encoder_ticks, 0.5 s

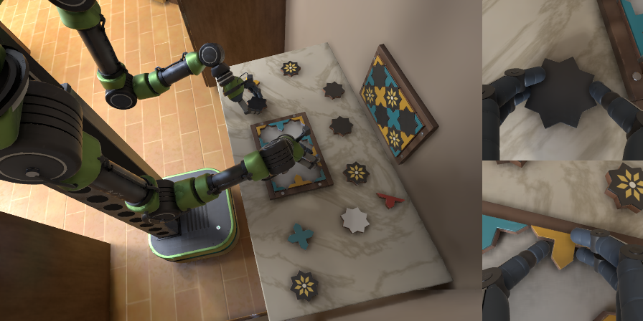R joints -5 0 106 36 -80 62, 590 -123 870, 67 0 -74, 26 -94 23, 24, tips 0 -22 145, 12 16 145, -12 21 147. L joints 0 -17 124 43 -85 63, 462 134 875, 61 -8 -79, -27 -96 -11, 52, tips 0 36 145, 12 -26 145, -12 -40 147. Torso joints 624. Camera 382 -495 1670, -2 46 -89, 98 -18 -12
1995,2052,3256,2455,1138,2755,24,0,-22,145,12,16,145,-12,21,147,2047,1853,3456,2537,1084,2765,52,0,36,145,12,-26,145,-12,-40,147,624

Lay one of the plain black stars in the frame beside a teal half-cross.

1995,2057,3287,2451,1110,2775,25,0,-22,145,12,16,145,-12,22,147,2047,1857,3475,2536,1068,2780,40,0,31,145,12,-28,146,-12,-28,146,624
